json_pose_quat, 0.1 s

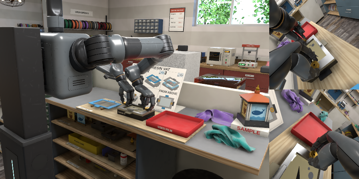R 511 -137 68, -2 0 -100, 1 -100 0, 18, tips 17 30 123, 25 66 124, 6 64 124, -13 42 57. L 506 21 68, -1 1 -100, 5 100 1, 18, tips 17 -30 123, 25 -66 125, 6 -63 124, -13 -42 57. Base. Camera -473 -838 473, 75 61 -24, 63 -77 2
{"right": {"position": [0.511, -0.137, 0.068], "rotation": [0.002, 1.000, 0.003, -0.011], "gripper": 0.018, "thumb": [0.017, 0.030, 0.123], "index": [0.025, 0.066, 0.124], "middle": [0.006, 0.064, 0.124], "ring": [-0.013, 0.042, 0.057]}, "left": {"position": [0.506, 0.021, 0.068], "rotation": [0.004, -0.025, -1.000, -0.004], "gripper": 0.018, "thumb": [0.017, -0.030, 0.123], "index": [0.025, -0.066, 0.125], "middle": [0.006, -0.063, 0.124], "ring": [-0.013, -0.042, 0.057]}, "base": [0.000, 0.000, 0.000]}

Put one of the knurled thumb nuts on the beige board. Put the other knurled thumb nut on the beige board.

{"right": {"position": [0.510, -0.137, 0.068], "rotation": [-0.001, 0.983, 0.186, -0.009], "gripper": 0.003, "thumb": [0.017, 0.041, 0.120], "index": [0.024, 0.059, 0.122], "middle": [0.006, 0.059, 0.122], "ring": [-0.013, 0.041, 0.057]}, "left": {"position": [0.505, 0.021, 0.068], "rotation": [0.000, 0.153, -0.988, -0.002], "gripper": 0.003, "thumb": [0.018, -0.040, 0.121], "index": [0.024, -0.061, 0.123], "middle": [0.006, -0.060, 0.122]}}
